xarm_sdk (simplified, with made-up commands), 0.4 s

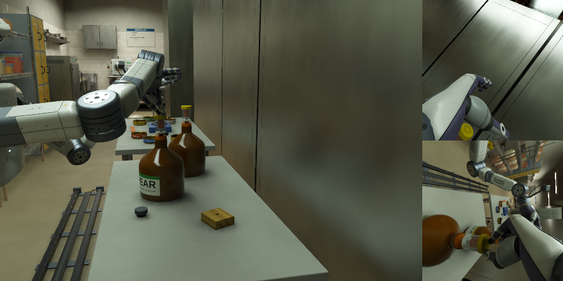R 564 128 312, 50 31 -81, -50 87 2, 7, tips 15 27 124, 16 55 126, 6 44 74, -10 40 66, -21 39 59. L 640 367 422, 83 -56 0, -52 -77 -36, 96, tips 15 12 123, 21 -106 124, 4 -106 125, -13 -107 122, -28 -104 102. Camera 462 -1132 479, 22 95 -21, 97 -22 0
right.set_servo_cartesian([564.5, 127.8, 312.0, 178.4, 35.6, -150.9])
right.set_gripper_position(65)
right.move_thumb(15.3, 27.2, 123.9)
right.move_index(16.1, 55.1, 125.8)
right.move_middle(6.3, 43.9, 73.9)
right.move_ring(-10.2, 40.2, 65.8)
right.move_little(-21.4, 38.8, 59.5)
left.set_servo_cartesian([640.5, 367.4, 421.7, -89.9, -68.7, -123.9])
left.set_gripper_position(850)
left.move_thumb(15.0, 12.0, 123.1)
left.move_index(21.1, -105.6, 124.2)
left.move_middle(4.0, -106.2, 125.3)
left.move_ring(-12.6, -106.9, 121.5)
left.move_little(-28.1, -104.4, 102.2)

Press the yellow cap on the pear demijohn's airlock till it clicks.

right.set_servo_cartesian([568.3, 125.8, 285.7, 179.5, 34.4, -150.3])
right.set_gripper_position(0)
right.move_thumb(15.9, 34.1, 122.9)
right.move_index(18.1, 46.0, 122.7)
right.move_middle(6.3, 43.9, 68.6)
right.move_ring(-10.1, 40.2, 60.6)
right.move_little(-20.0, 38.8, 54.3)
left.set_servo_cartesian([642.9, 367.3, 420.2, -90.3, -68.8, -123.6])
